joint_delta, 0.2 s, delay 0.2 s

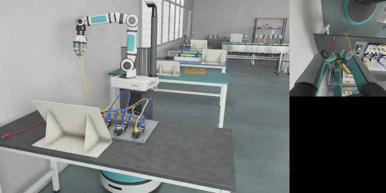R joints 62 -13 111 9 78 -111, 277 -318 1259, 18 0 -98, 66 74 12, 10, tips 0 -11 145, 11 -4 147, 9 11 146, -9 11 146, -10 -3 146. Torso joints 704. Base. Camera 1820 1031 1499, -86 -42 -29, -44 90 1

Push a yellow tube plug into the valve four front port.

R500500500501500500507t500521485i466511470m478474475r522474474l531511473 B500500500
